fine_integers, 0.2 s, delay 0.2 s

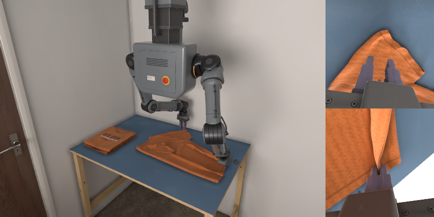R 232 -318 23, 64 0 -77, 77 0 64, 4. L 475 143 55, 0 0 -100, -10 -100 0, 24. Base. Camera -1009 -651 892, 77 52 -37, 55 -83 -1
23194,-31769,2348,18157,18231,6586,403,47550,14278,5457,-31374,1553,-29,2439,0,0,0

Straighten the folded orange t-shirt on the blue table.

23218,-31766,2368,18155,18230,6582,641,47638,15090,7172,-30832,6010,-47,3639,-23,0,0
